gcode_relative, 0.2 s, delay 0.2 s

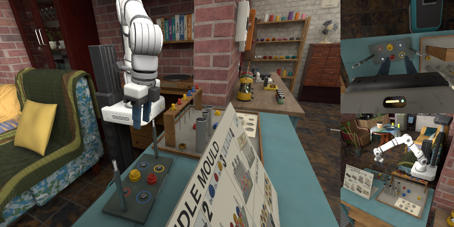R 401 -464 204, -18 0 -98, 1 100 0, 39. Base. Camera 667 -841 416, -38 84 -39, 92 40 -5

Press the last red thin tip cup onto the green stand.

G91 G1 X18.6 Y42.6 Z-6.3 A0.1 B-0.1 C0.4 S39.1
